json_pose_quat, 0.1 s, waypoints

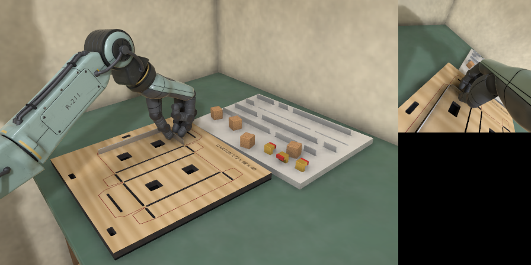R 627 55 35, 4 -1 -100, 99 -11 4, 7, tips 19 44 148, 31 71 150, 8 70 150, -13 51 69. Base. Camera 142 -534 447, 61 63 -48, 70 -71 -5
{"arm": {"position": [0.627, 0.055, 0.035], "rotation": [0.016, 0.744, 0.668, 0.011], "gripper": 0.007, "thumb": [0.019, 0.044, 0.148], "index": [0.031, 0.071, 0.150], "middle": [0.008, 0.070, 0.150], "ring": [-0.013, 0.051, 0.069]}, "base": [0.000, 0.000, 0.000]}

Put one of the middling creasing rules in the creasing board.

{"arm": {"position": [0.627, 0.055, 0.050], "gripper": 0.021, "thumb": [0.019, 0.034, 0.148], "index": [0.031, 0.074, 0.150], "middle": [0.008, 0.073, 0.150], "ring": [-0.013, 0.049, 0.079]}}
